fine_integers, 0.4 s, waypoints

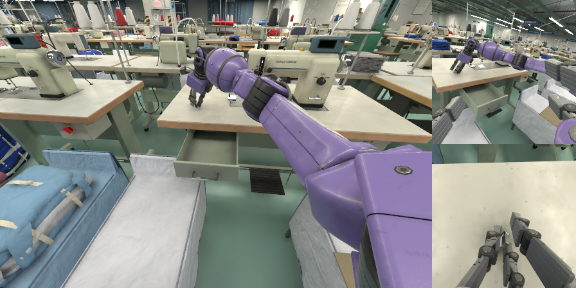R 900 -441 150, 47 1 -88, 35 -92 18, 11. L 552 98 370, 2 -100 -7, -92 -5 39, 128. Camera 239 -54 479, 61 -49 -62, -63 -78 0
89988,-44149,15012,29053,5938,7261,1076,55209,9803,37001,14460,-9324,8987,12800

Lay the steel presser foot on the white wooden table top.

89979,-44110,15015,29088,5972,7181,2591,55203,9799,37001,14458,-9324,8986,12800
